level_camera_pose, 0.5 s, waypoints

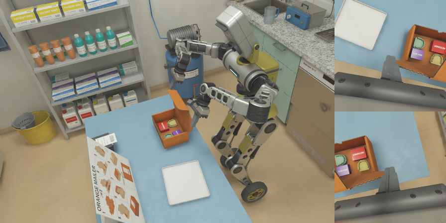R -87 978 1320, -46 89 -5, -27 -8 96, 0. L 23 978 987, -40 89 -23, -36 8 93, 0. Base. Camera 1165, -8 66 75, 99 11 0
R478744580454589495473492596000 L506745497460589477464508593000 B500500500

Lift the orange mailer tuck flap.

R474744576456589489471497596005 L500744497458589482467504594000
